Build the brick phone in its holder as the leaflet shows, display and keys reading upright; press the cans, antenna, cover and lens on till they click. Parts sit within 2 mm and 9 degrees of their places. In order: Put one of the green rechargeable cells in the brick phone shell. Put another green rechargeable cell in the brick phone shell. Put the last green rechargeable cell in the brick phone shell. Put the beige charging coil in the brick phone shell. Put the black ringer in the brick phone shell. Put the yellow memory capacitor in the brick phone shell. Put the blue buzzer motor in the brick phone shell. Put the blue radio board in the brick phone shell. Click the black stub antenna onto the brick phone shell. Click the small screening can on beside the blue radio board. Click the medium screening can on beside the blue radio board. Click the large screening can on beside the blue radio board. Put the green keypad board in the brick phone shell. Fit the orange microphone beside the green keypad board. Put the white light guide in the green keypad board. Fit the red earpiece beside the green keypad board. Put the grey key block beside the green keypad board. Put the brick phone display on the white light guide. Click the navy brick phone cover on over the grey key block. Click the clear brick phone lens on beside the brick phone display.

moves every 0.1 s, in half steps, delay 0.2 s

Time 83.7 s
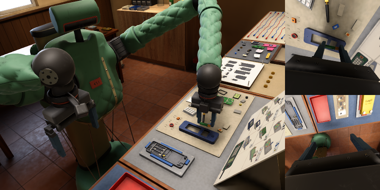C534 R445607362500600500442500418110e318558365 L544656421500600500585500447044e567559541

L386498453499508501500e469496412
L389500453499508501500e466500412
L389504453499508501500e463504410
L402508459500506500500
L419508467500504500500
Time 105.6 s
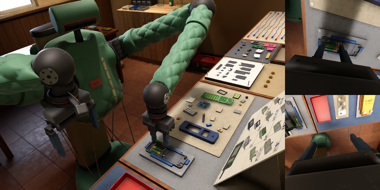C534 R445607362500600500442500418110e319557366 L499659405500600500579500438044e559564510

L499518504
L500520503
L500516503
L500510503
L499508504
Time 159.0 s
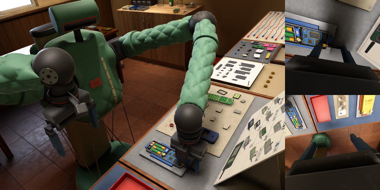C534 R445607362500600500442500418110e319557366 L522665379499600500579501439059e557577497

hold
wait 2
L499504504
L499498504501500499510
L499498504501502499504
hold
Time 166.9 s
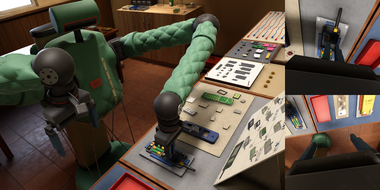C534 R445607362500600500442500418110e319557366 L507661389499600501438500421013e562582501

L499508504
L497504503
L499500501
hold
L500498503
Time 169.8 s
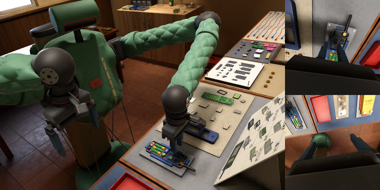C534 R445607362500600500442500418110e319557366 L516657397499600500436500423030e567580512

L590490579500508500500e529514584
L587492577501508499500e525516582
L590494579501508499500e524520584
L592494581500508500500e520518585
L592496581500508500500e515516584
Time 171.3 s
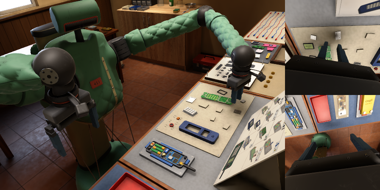C534 R445607362500600500442500418110e318558365 L595658463500600499419499441030e580593590

L528514526500504500500
L513506512
hold
hold
hold
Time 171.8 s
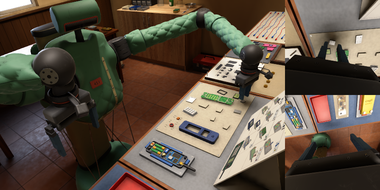C534 R445607362500600500442500418110e318558365 L605662470500600500417500444030e580596594

hold
L499514504e504504487
L499526504e504508490
L500524503e504510490
L500516503
L499506501
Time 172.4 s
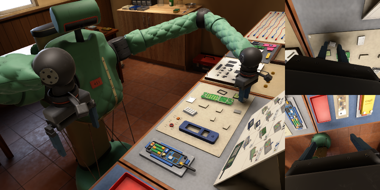C534 R445607362500600500442500418110e318558365 L605666470500600500417500444030e580597594

hold
hold
hold
L500498503500498500482
hold
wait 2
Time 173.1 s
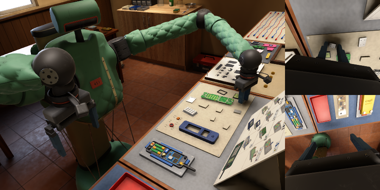C534 R445607362500600500442500418110e318558365 L605667470500600500418500443029e580597594

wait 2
L499494504500500500490
L499488504
L499480501
L499470501
L488466492
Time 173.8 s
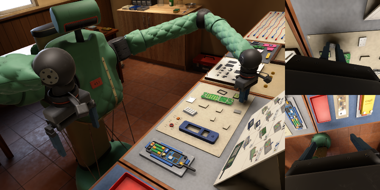C534 R445607362500600500442500418110e318558365 L604666471500600500418500443019e580597594

L472470474500498500500
L448474453500496500500
L428478434500494500500e507478436
L416482426500492500500e506478425
L413484423500492500500e506484419
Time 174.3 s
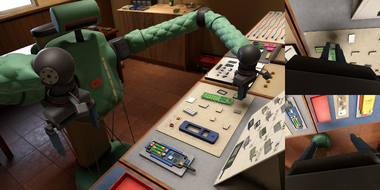C534 R445607362500600500442500418110e318558365 L598659464500600500419500442019e581594589

L413488421499492501500e505486415
L414488422499492501500e502486412
L411490422497492500500e498488407
L414492425499492499500e496490407
L414494422500492500500e493492401
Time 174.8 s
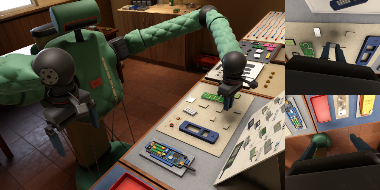C534 R445607362500600500442500418110e318558365 L572656441500600500424500435019e581586564

L414496422499490501500e488494400
L413496423499492501500e484494399
L411496422499492501500e480496395
L416498423499492499500e475498394
L414500422499492499500e471500392
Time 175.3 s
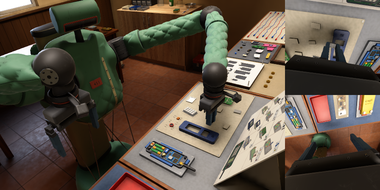C534 R445607362500600500442500418110e319558365 L550655421500600500429500430019e578583543

L413502423499492501500e467502394
L413504423499492501500
L419506429500492500500
L431508440499494499500
L445508453497494500500
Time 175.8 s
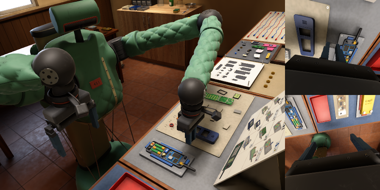C534 R445607362500600500442500418110e319558366 L523656397500600501435500424019e566581511

L463508469e476510449
L479506484
L491500495
hold
hold
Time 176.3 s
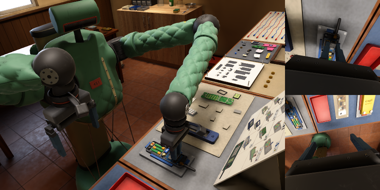C534 R445607362500600500442500418110e319557366 L512659387500600500438500421019e562582501

hold
hold
hold
L499496504
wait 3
L499506501
L499514501
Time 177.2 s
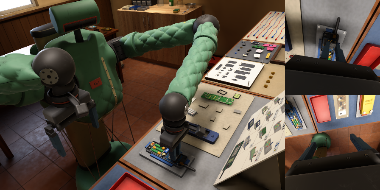C534 R445607362500600500442500418110e319557366 L512659387500600500438500421019e562582501

L500516503501500501500
L500512503
L500508503
L497506503
hold
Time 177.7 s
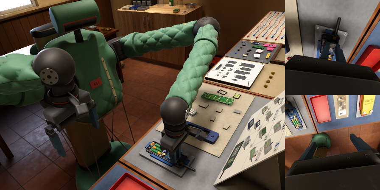C534 R445607362500600500442500418110e319557366 L512663386499600501438500421019e562584501

L500498503
L500498503
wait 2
L500502503
L500506503
L500510503
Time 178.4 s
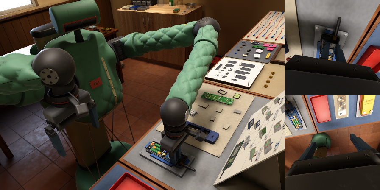C534 R445607362500600500442500418110e319557366 L512664387499600501438500421019e562585500

L500514503
hold
hold
L500504503
L500496503500500500510
L500496503499500499505
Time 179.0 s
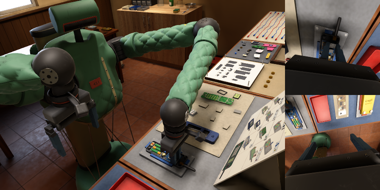C534 R445607362500600500442500418110e319557366 L512664386499600500438500421019e562585500

hold
L497496503500500500500
L497494503
L499492504
L500488503
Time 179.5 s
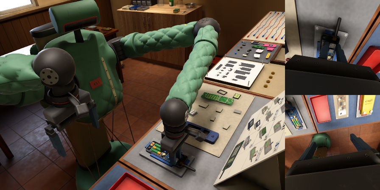C534 R445607362500600500442500418110e319557366 L512664386500600500438500421024e562585500

L500480503
L503474506500498500516
L519472520500486500500e505488515
L543474539500472500500e514484538
L568476562500460500500e527488562
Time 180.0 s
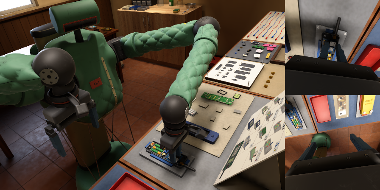C534 R445607362500600500442500418110e319557366 L512661387500600500439500421024e562583501

L587480577500448500500e532488581
L592482581500444500500e531488585
L592488581500444500500e528492585
L592492581500444500500e525496585
L593494582500444500500e521498581
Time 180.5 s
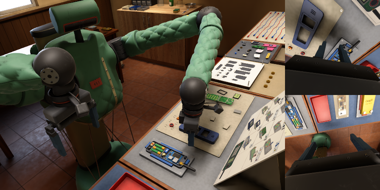C534 R445606362500600500442500418110e319557366 L534655405499600500480500402040e571576527

L592496581501444499500e518500578
L596498582501442499500e516504580
L594500583500444500500e512504579
L593506582500444500500
L593508582501444499500
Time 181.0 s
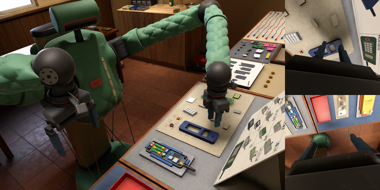C534 R445607362500600500442500418110e318558365 L558655424500600500530500404040e576575548

L593510579501444499500e506512565
L581514571500450500500e504512552
L567518561500458500500e503514541
L547520543501470499500
L530516527501480499500
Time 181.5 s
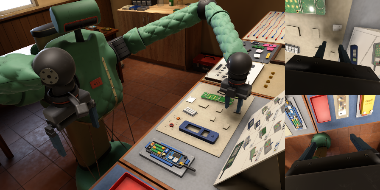C534 R445607362500600500442500418110e318558365 L585658447499600500576500435040e578577572

L512508514500490500500
L503500506
hold
hold
L500514503
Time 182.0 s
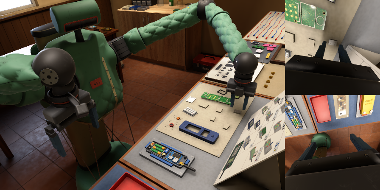C534 R445607362500600500442500418110e318558365 L591662452500600500584500445040e578579575

L500528503
L500526503
L499516501
L499506501
hold
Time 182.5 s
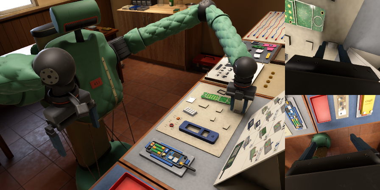C534 R445607362500600500442500418110e318558365 L591667452500600500584500445040e579581574

hold
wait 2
L500500503
hold
hold
L499496501
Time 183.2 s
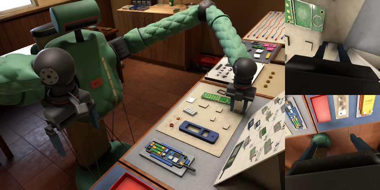C534 R445607362500600500442500418110e318558365 L591668452500600500584500445040e579582574

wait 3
L500498503499500499481
hold
L500498503500500500500
hold
L499494501
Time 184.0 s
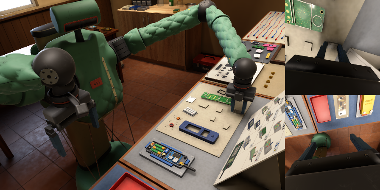C534 R445607362500600500442500418110e318558365 L591668451500600500584500445030e579582574

L499488501
L500478503
L499468504
L488466495e496486483
L469470480e497484468
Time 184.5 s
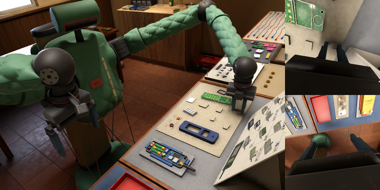C534 R445607362500600500442500418110e318558365 L591666451500600500584500445029e579581574

L446472459500502500500e498484449
L424476441500504500500e495482434
L410480432e493482421
L408482432500502500500e492486417
L406484431499504501500e489486414
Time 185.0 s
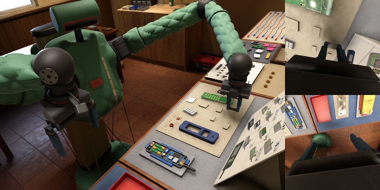C534 R445607362500600500442500418110e318558365 L577658441500600500583500444029e577574562

L408490432
L410492432500502500500
L405494429500504500500
L405498429e477496403
L408500429499502501500e473496402
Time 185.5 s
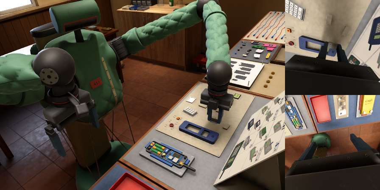C534 R445607362500600500442500418110e319558365 L554655423500600500581500442029e573570545

L409500431499504501500e471500404
L408502432
L414506437499502499500
L422508443499502499500
L443510456499502501500
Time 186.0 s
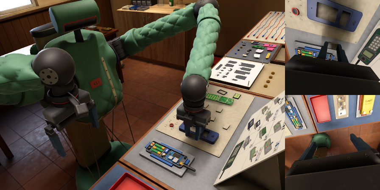C534 R445607362500600500442500418110e319557366 L528656404500600501580501440029e565567520

L462510473499502501500e482516451
L480506487e487508469
L491500498
hold
hold
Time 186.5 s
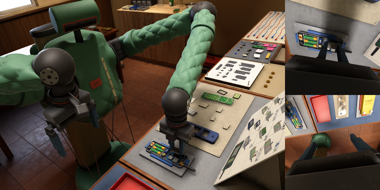C534 R445607362500600500442500418110e319557366 L514659392500600500579500438029e559569506

hold
L500508503
L500516503499500501500
L500516503
L500512503
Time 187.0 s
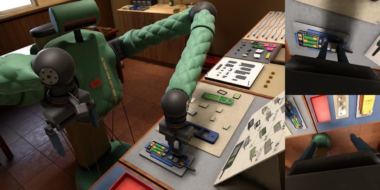C534 R445607362500600500442500418110e319557366 L513661392499600500579500438029e559569506

L499510501
L499506501
hold
hold
L500504503
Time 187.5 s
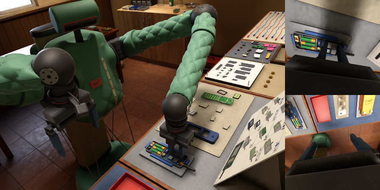C534 R445607362500600500442500418110e319557366 L513664392499600500579501438029e559571505

L500512503
L500516503
L500522503
hold
hold
L499518504
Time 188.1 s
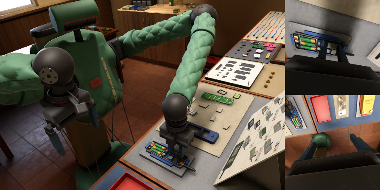C534 R445607362500600500442500418110e319557365 L514665392499600499579500438030e560572505

hold
L499516504
L499506504
L499498504500500500510
L499496504500500500505
hold
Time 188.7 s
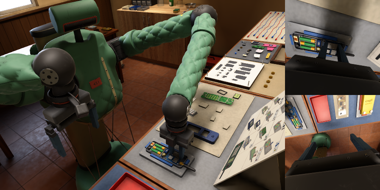C534 R445607362500600500442500418110e319557365 L514665392499600499579500438029e560572505

hold
hold
L499490504
L499484504
L499476504
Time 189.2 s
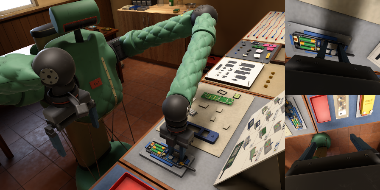C534 R445607362500600500442500418110e319557366 L514665392499600499579500438034e560572505

L502470507500502500527
L514472523500510500500e506496517
L529476545500522500500e519500539
L546478571500534500500e534508566
L557480592500542500500e542514584
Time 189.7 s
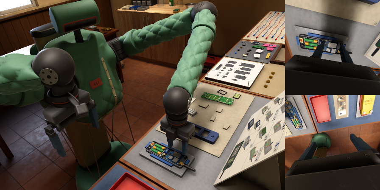C534 R445607362500600500442500418110e319557366 L517658397499600499573500432061e562569512

L561484599500546500500e543518593
L561488599500546500500e538520594
L560492595501544499500e533524592
L560494595501546499500e528526594
L561496599501546501500e526530599
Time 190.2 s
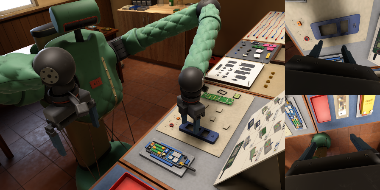C534 R445606362500600500442500418110e319557366 L532655420499600499543500409061e571571535

L563496600500546500500e520528602
L563500600501546499500e516532598
L561500596501546499500e510532596
L563502598500546500500e505530599
L561504596500544500500
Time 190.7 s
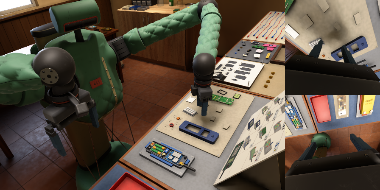C534 R445607362500600500442500418110e318558365 L550655447500600500499500400061e578577565

L560508595501546499500
L558512594501544499500e493536588
L552514585500540500500e489530577
L543516572500534500500
L532516551501526499500
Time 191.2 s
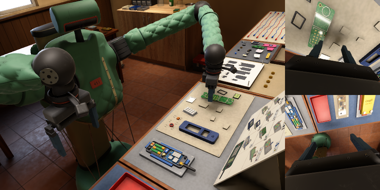C534 R445607362500600500442500418110e318558365 L568658474500600499454499411061e577588600

L520514532501516499500
L508508515500508500500
hold
hold
hold
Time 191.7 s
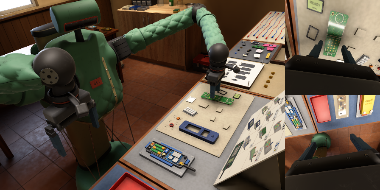C534 R445607362500600500442500418110e319558365 L574661482500600500442500419061e576592608

hold
hold
L500498500
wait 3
L500514503
L500530503
